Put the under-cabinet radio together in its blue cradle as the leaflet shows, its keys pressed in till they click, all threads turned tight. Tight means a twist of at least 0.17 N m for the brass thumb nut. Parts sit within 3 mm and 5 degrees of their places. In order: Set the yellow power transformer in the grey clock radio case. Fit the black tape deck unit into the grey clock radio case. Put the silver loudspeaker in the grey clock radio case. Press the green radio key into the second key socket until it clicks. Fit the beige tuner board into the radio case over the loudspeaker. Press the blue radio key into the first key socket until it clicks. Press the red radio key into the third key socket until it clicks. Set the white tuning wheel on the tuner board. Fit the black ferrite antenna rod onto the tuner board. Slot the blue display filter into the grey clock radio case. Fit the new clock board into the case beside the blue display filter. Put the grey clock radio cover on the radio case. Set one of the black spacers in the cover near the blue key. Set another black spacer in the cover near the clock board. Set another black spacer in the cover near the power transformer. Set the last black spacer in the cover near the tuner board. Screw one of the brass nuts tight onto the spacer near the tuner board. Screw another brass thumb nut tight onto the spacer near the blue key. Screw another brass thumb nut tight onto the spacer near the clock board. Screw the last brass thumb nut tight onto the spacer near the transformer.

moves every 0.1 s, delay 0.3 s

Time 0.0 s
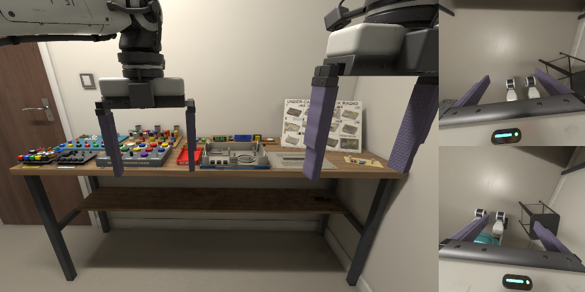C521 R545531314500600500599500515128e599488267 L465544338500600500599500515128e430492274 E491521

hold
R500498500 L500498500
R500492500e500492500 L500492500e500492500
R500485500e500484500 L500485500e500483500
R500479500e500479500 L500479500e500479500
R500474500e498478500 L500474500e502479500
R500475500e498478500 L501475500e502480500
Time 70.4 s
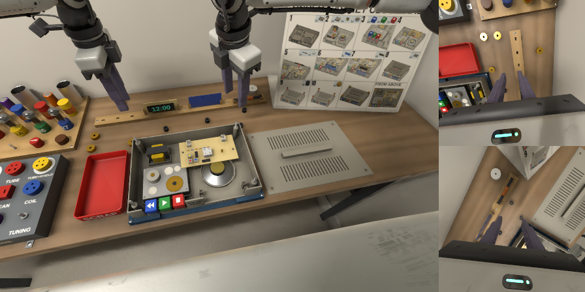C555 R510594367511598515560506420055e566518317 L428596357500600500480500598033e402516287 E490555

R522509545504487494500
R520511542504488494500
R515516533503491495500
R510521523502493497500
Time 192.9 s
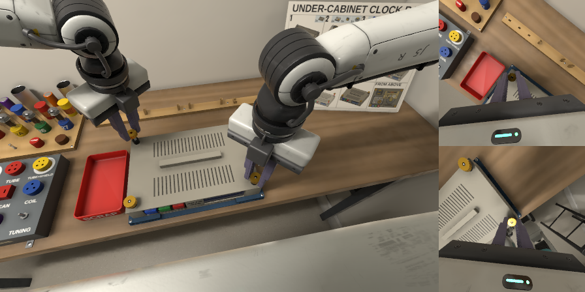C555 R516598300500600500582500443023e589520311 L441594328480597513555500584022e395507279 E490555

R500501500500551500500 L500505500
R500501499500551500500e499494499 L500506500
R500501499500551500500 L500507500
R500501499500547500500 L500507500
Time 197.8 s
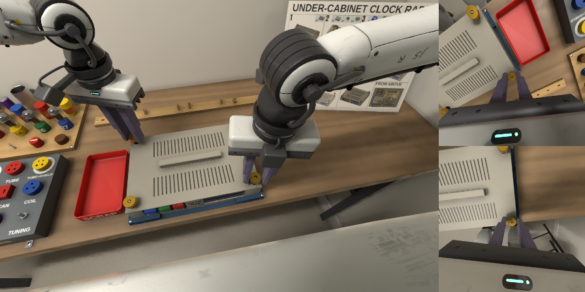C555 R516598299500600500599500514032e590522311 L441598328500600500407500536023e390509277 E490555

R500501500500449500500e500501500 L501501500500552500500
R500500500500449500500 L501501500500552500500
R500499500500452500469 L501501500500551500500e498504500
R500500500500470500500 L501501500500551500500
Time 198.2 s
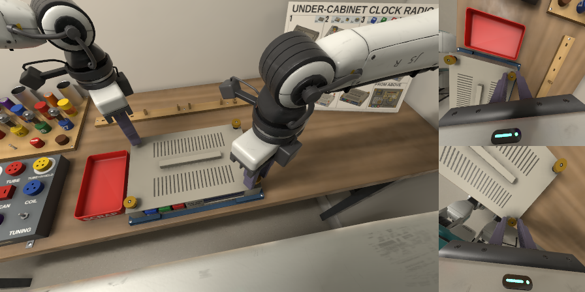C555 R516599299500600500561500580032e590523311 L441598328500600500459500591023e389512277 E490555

L501501499500551500500
L501501499500551500500
L501501499499552500500e499503500
R500500499500500500500 L501501499499552500500
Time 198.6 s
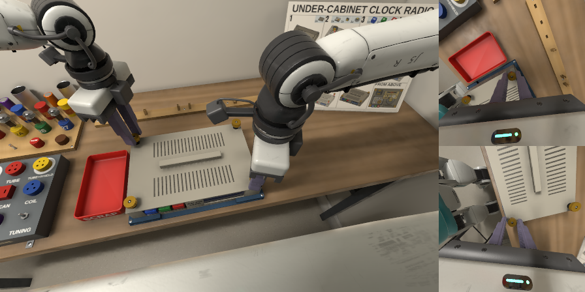C555 R516599299500600500519500598032e590524311 L441598328500600500526500596023e388514277 E490555

L501501499499551500500
L500501499499551500500
L500501499500551500500
L500501499500551500500e499503500
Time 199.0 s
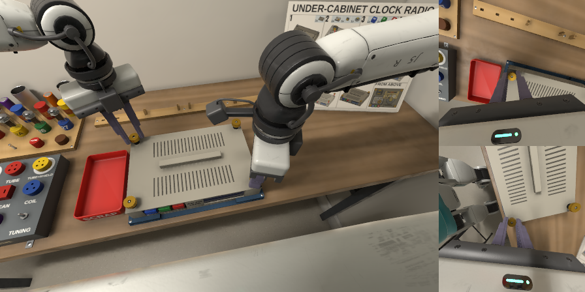C555 R516599300500600500519500598023e590524311 L441598328500600500591500541023e387517277 E490555

L500501499499548500510
L500501499499530500508
L500501499500510500500
hold
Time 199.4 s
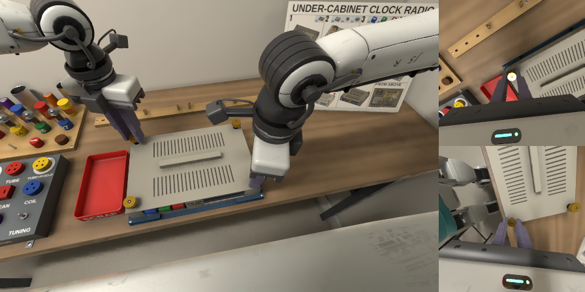C555 R516599300500600500519500598023e590524311 L441598328500600500594500466023e387519277 E490555

hold
hold
hold
hold
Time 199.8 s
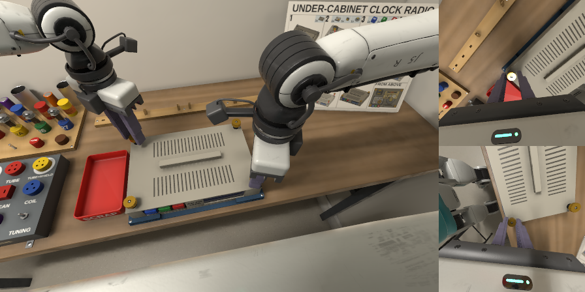C555 R516599300500600500519500598023e590524311 L441599328500600500591500458031e387520277 E490555

R500500499500522500500 L500499500500478500500
R500500499500544500500 L500500500500457500500
R500500499500551500500e499496500 L500500499500450500500e502494500
R500500499500551500500 L500500499500449500500
R500500499500551500500 L500499500500449500500
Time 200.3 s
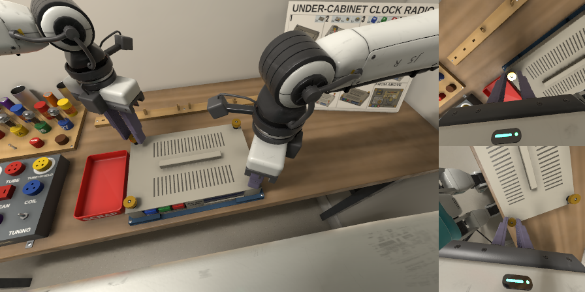C555 R516599300500600500549500587023e590524311 L441599328500600500599500489031e387519277 E490555

R500500499500552500500e499496499 L500500500500449500500e502494500
R500500499500552500500 L500500500500448500500
R500500499500551500500 L500500500500448500500
R500500499500551500500e500497500 L500500500500449500500
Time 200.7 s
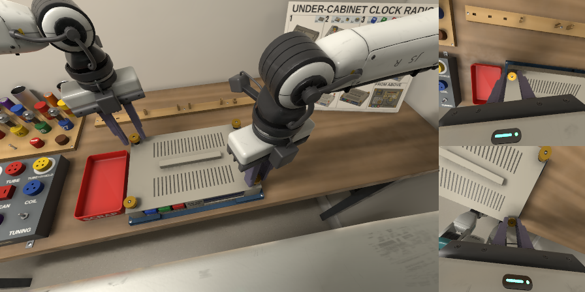C555 R516599300500600500596500527023e590522311 L441599328500600500578500562031e388517277 E490555

R500500499500551500500 L500500500500449500500
R500500499500551500500e500495499 L500500500500449500500e502492499
R500500499500551500500 L500500500500449500500
R500500499500551500500 L500499500501449500500
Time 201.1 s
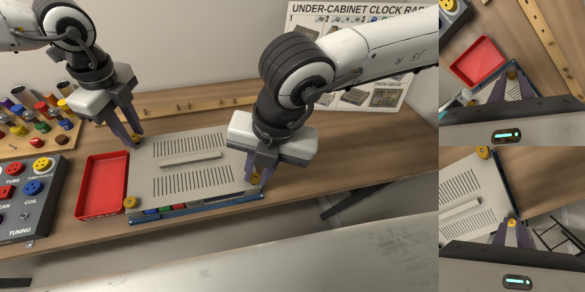C555 R516599300500600500592500460023e590522311 L441599328500600500521500598031e388515277 E490555

R500500499500552500500e500495499 L500500499501449500500
R500500499500552500500 L500500499500449500500e503491499
R500500499500551500500 L500499500500449500500
R500500499500551500500 L500499501500449500500
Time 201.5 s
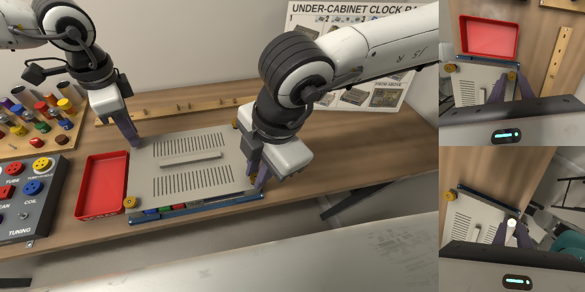C555 R516599300500600500527500404023e589519310 L441599328500600500437500578031e389512277 E490555

R500500499500551500500 L500500500500449500500
R500500499500551500500e499494499 L500501499500449500500e505491499
R500500499500551500500 L500500500500449500500
R500500499500551500500 L500499500500448500500
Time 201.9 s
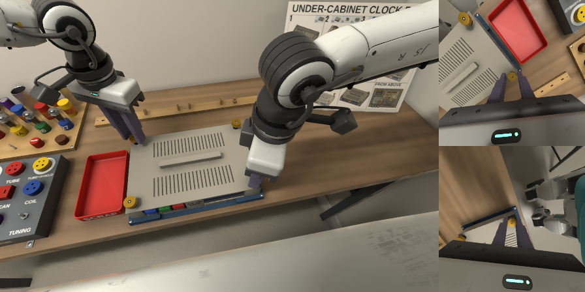C555 R516599300500600500451500413023e589518310 L441599328500600500401500511031e391509277 E490555

R500500499500551500500 L500500500500448500500
R500499499500552500500e498494499 L500500499500449500500
R500499499500552500500 L500500500500449500500e502496500
R500499499500551500500 L501499500500449500500
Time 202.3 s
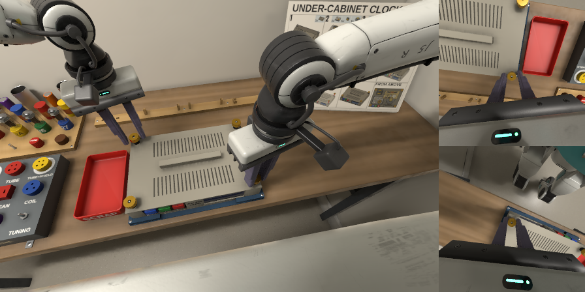C555 R516599300500600500404500472023e589516310 L441598328500600500422500437031e393505276 E490555

R500499499500551500500e498493498 L500500499500449501500
R500499499500551500500 L500500500500449501500
R500499499500548500500 L500500500500452500500
R500499499500530500500 L500500500500471500500
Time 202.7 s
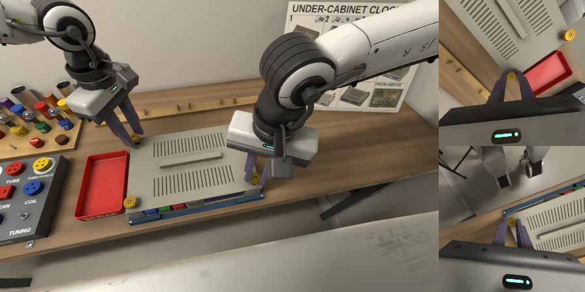C555 R516599300500600500413500549023e588513309 L441599328500600500489500401031e395502276 E490555

L500499499500490500500
hold
R500499499500500500510 L500500500500500500469
R500499499500500500509
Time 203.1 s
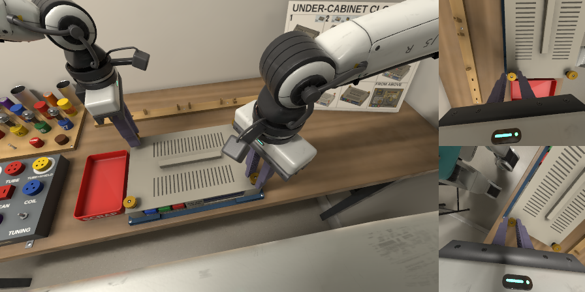C555 R516599300500600500444500583023e588512309 L441598328500600500535500406031e397499276 E490555

R500500499500499500500
hold
hold
hold
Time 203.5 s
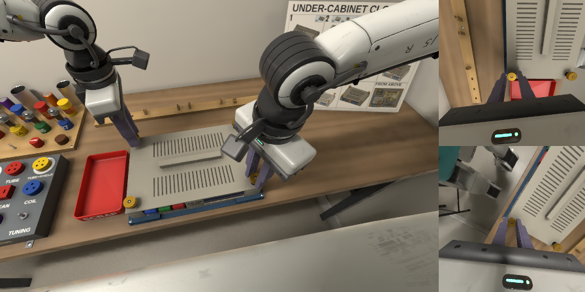C555 R516599299500600500444500583028e588512309 L442598328500600500535500406031e397499276 E490555

R500500500500496500500 L500500499500504500500
R500500500500478500500 L500500499500523500500
R500500500500459500500e500503501 L500500499500542500500
R500500500500451500500 L500500499500550500500
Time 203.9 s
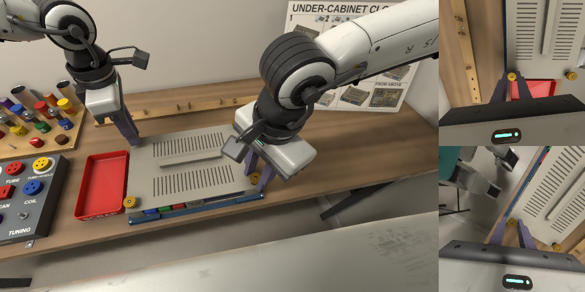C555 R516599299500600500441500581032e588512309 L441598328500600500532500405023e397500276 E490555

R500499500500449500500 L500500499500552500500
R500499500500449500500e501502500 L500500500500552500500
R500500500500449500500 L500500500500552500500
R500500500500449500500 L500500500500552500500
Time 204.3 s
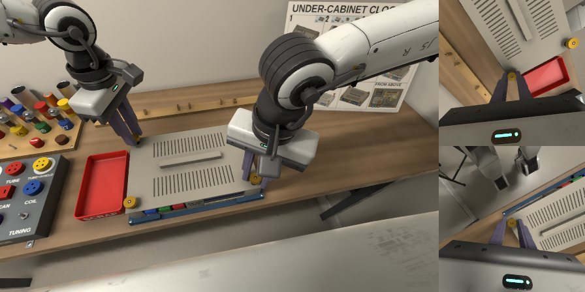C555 R516599299500600500406500534032e588514309 L442599328500600500472500404023e394503277 E490555

R500500500500449500500 L500500500500552500500
R500500500500448500500e501504501 L500500500500552500500e497506501
R500501500500448500500 L500500500500552500500
R500500500500449500500 L500500500500552500500
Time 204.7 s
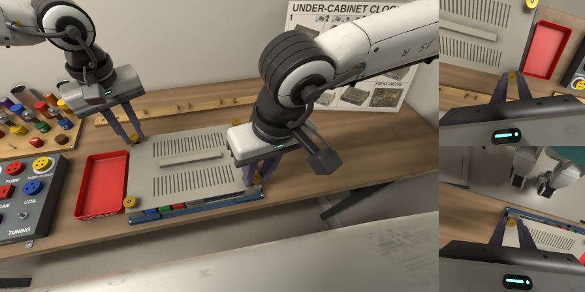C555 R516598299500600500409500458032e589515310 L441598328500600500412500453023e391507277 E490555

R500500500500449500500e501502500 L500500500500552500500
R500500500500449500500 L500500500500552500500
R500500500500449500500 L500500500500551500500e499504501
R500500500499449500500 L500500500500552500500
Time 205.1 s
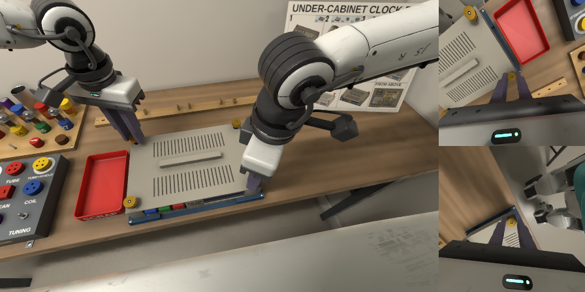C555 R516599299500600500475500403032e589518310 L441598328500600500408500539023e389512277 E490555

R500500500499449500500 L500500500500552500500
R500500500500449500500e501502500 L500500500500552500500
R500500500500449500500 L500500500500552500500
R500500500500449500500 L500500500500552500500e500503501
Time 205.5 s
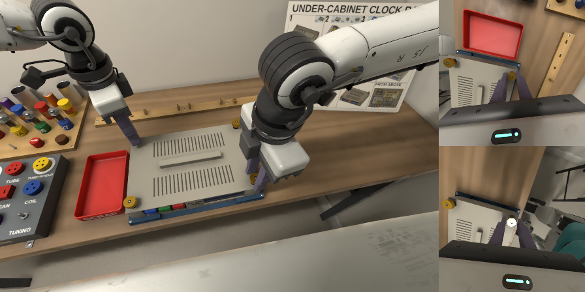C555 R516599299500600500551500414032e589520311 L441599328500600500463500593023e388515277 E490555

R500500500500449500500 L500500499500552500500
R500500500500448500500 L500500499500552500500
R500500500500448500500e501501500 L500500499500552500500
R500500500500449500500 L500500499500552500500
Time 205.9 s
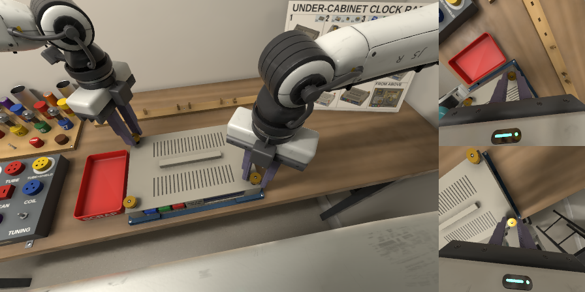C555 R516599299500600500597500475032e589521311 L441598328500600500541500591023e387517277 E490555

R500500499500449500500 L500500499500552500500
R500500500500449500500 L500500499500552500500e499502500
R500500500500449500500 L500500499500552500500
R500500500500449500500 L500500499500552500500
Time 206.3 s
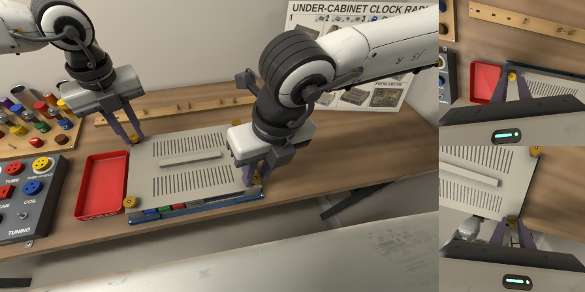C555 R516599299500600500591500543032e590522311 L441598328500600500590500544023e387519277 E490555

R500500500500452500500e500501500 L500500499500548500500
R500500500500471500500 L500500499500530500500
R500500499500490500500
hold
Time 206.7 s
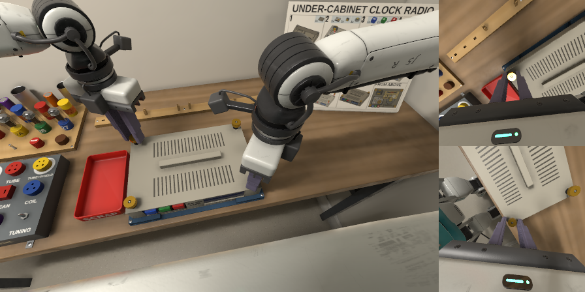C555 R516599299500600500527500596032e590524311 L441599328500600500591500459023e386521277 E490555

R500499500501500500469 L500499499500500500510
L500500499500500500508
R500500500
hold
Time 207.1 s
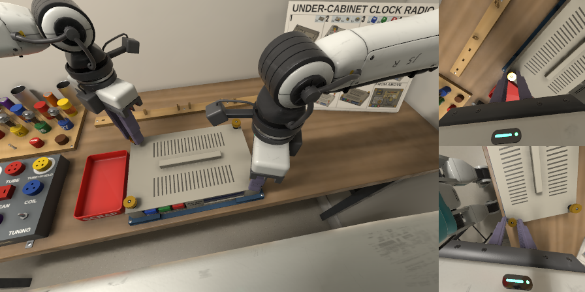C555 R516599299500600500518500598032e590524311 L441599328500600500587500451023e386522277 E490555

hold
hold
hold
hold
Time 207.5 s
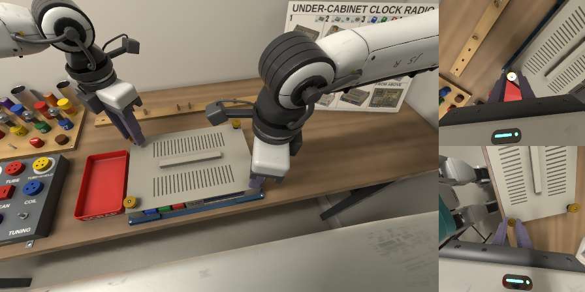C555 R516599300500600501518499598022e590524311 L441599328500600500587500451031e386522277 E490555

R500501499499522500500 L500500500500478500500e501496500
R500501499499544500500 L500500500500456500500
R500501499499551500500 L500500500500449500500
R500501499499551500500e501496499 L500500500500449500500e501495500
R500501499500551500500 L500499500500449500500
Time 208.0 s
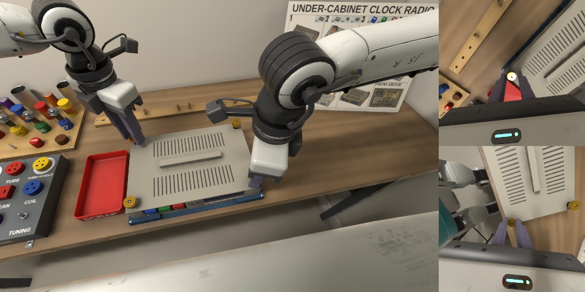C555 R516599300500600500540499592022e590524311 L441599328500600500596500472031e386521277 E490555

R500501499500551500500 L500499500500449500500
R500501498500551501500 L500500500500449500500e502494500
R500501498500551501500 L500500500500449500500
R500500498499551501500e500494498 L500500500500449500500
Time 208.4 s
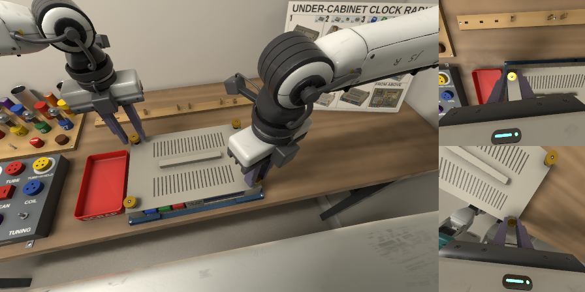C555 R516599300500600500593499537022e589522311 L441599328500600500588500548031e387519277 E490555

R500500498499552501500 L500500500500449500500
R500500498499552500500 L500500500500449500500
R499500499499551501500 L500500500500449500500e501494499
R499500499500551501500 L500499500500448500500
